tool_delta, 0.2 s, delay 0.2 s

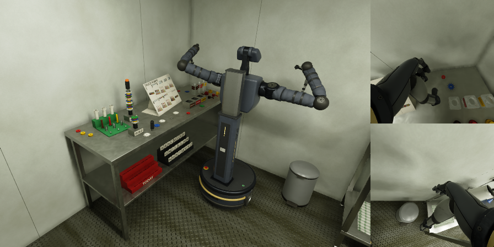R 975 529 1631, 0 100 0, 92 0 39, 96, tips 15 -12 123, 21 106 124, 4 106 125, -13 107 122, -28 104 102. L 43 475 2251, 16 91 39, 92 0 -38, 30, tips 16 -16 107, 16 -78 107, 6 -43 74, -10 -40 66, -21 -39 60. Base. Camera 1613, 1 46 89, 100 -2 0

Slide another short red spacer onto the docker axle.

R500500500500500500500t500500500 L500500500500500500499t500500500i500500500m500500500r500500500l500500499 B572500496
